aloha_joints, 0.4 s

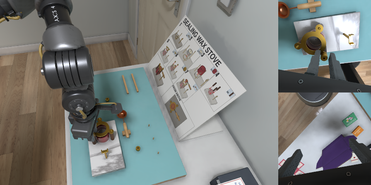R joints 148 12 -128 111 -48 45 -152, 451 -125 362, 0 0 -100, 36 93 0, 110. L joints 109 44 -121 129 -68 0 -19, 411 295 113, 0 0 -100, -19 -98 0, 21. Torso joints 720. Base. Camera 512 15 663, 9 62 -78, 100 -9 4
[1.909, 0.766, -2.118, 2.260, -1.179, 0.000, -0.339, 0.19, 2.584, 0.214, -2.235, 1.942, -0.845, 0.779, -2.659, 1.00, 0.720, 0.000, 0.000, 0.000]

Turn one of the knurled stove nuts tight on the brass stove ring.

[1.918, 0.770, -2.131, 2.267, -1.171, -0.006, 0.651, 0.19, 2.584, 0.215, -2.236, 1.942, -0.846, 0.780, -2.660, 1.00, 0.720, 0.000, 0.000, 0.000]
